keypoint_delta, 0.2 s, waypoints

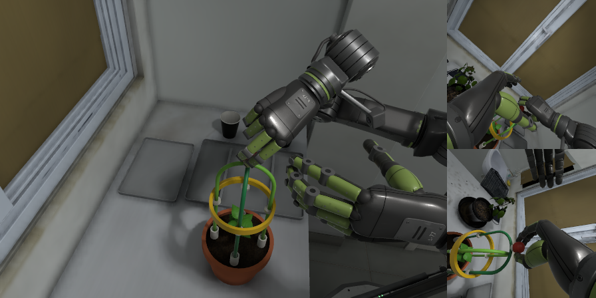R 65 390 398, -55 82 11, -48 -20 -85, 20, tips 14 30 124, 24 65 125, 6 64 125, -10 42 56, -22 42 51. L 154 284 288, -40 10 91, 92 5 39, 96, tips 15 12 123, 21 -106 124, 4 -106 125, -13 -107 122, -28 -104 102. Base. Camera 781, 3 69 72, 100 -4 0

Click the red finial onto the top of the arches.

R499507500494497489508503514t502516495i498489497m500494498r500500500l501499501 L500500500500500500500500500 B500500500
